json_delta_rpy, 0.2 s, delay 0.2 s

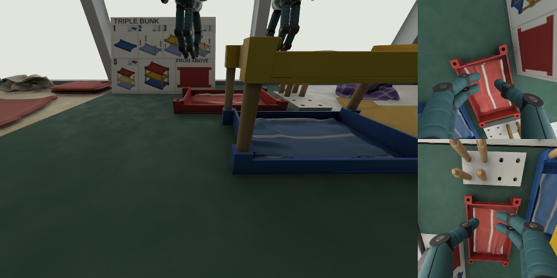R 654 -184 153, 4 1 -100, -100 -9 -4, 28, tips 0 -23 146, 12 22 146, -12 22 147. L 653 47 149, 5 0 -100, 94 -33 5, 24, tips 0 21 146, 12 -20 147, -12 -20 147. Base. Head 0 32. Camera 187 0 146, 85 0 -53, 0 -100 0

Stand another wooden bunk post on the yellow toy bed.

{"right": {"position": {"x": -0.6, "y": -9.9, "z": -0.3}, "rotation": {"roll": -0.5, "pitch": 0.4, "yaw": 1.8}}, "left": {"position": {"x": 0.4, "y": 2.6, "z": -0.1}, "rotation": {"roll": -0.1, "pitch": 0.4, "yaw": -7.2}}}
